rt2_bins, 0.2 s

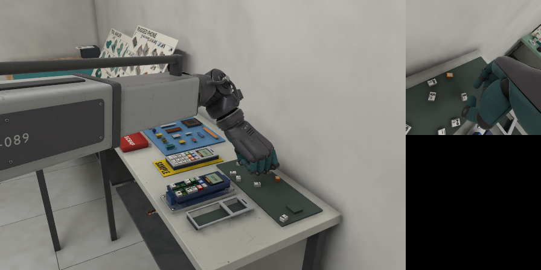R 761 34 47, 15 7 -99, 16 -99 -5, 3, tips 18 32 104, 18 64 105, 6 36 86, -9 31 78, -18 32 70. Base. Camera 176 -379 479, 63 64 -43, 72 -70 1

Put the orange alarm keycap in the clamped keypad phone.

0 156 116 120 126 121 154 247 128 128 128 128 128 128 128 128 128 128 128 128 128 128 128 128 128 128
